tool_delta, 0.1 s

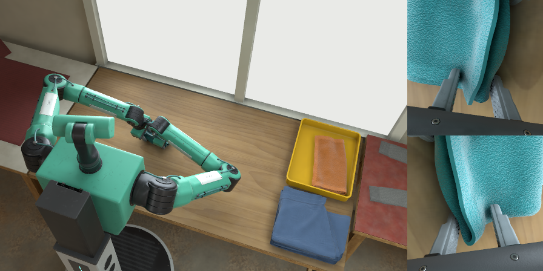R -132 1759 1239, 5 96 26, 44 -25 86, 40. L -225 1759 1282, 18 97 19, -45 25 -86, 39. Base. Camera 1780, 3 81 59, 100 -3 0

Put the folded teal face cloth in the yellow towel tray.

R500503502495500500497 L500497502505500500497 B500500500
